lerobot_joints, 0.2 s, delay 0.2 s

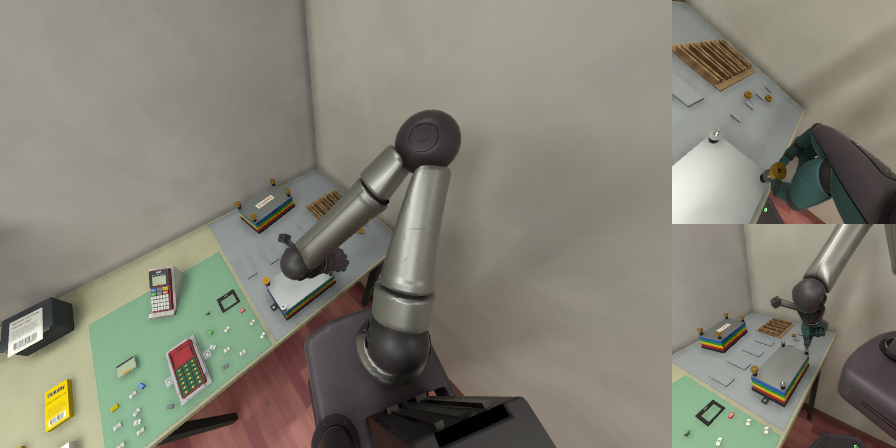R joints 25 44 69 138 101 -80 -17, 331 55 976, 0 0 -100, 46 -89 0, 9, tips 15 31 124, 15 65 125, 6 45 63, -10 43 56, -22 41 52. Torso joints 761. Base. Camera 13 133 1639, 58 -17 -80, -28 -96 0
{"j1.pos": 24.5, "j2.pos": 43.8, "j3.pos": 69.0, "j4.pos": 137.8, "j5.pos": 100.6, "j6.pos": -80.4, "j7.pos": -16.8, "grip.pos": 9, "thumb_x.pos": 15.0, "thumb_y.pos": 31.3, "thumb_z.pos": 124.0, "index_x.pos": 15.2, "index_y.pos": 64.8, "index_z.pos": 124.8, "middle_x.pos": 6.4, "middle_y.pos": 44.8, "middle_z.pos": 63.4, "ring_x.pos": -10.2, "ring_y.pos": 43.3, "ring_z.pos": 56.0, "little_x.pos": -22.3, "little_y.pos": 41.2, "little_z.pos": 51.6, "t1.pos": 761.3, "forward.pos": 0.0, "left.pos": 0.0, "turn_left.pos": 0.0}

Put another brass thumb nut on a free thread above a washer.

{"j1.pos": 23.1, "j2.pos": 45.1, "j3.pos": 67.3, "j4.pos": 137.7, "j5.pos": 99.4, "j6.pos": -80.3, "j7.pos": -15.4, "grip.pos": 0, "thumb_x.pos": 15.4, "thumb_y.pos": 38.2, "thumb_z.pos": 122.1, "index_x.pos": 16.1, "index_y.pos": 58.4, "index_z.pos": 123.6, "middle_x.pos": 6.4, "middle_y.pos": 44.9, "middle_z.pos": 63.6, "ring_x.pos": -10.4, "ring_y.pos": 43.5, "ring_z.pos": 55.7, "little_x.pos": -22.0, "little_y.pos": 41.1, "little_z.pos": 51.8, "t1.pos": 761.3, "forward.pos": 0.0, "left.pos": 0.0, "turn_left.pos": 0.0}
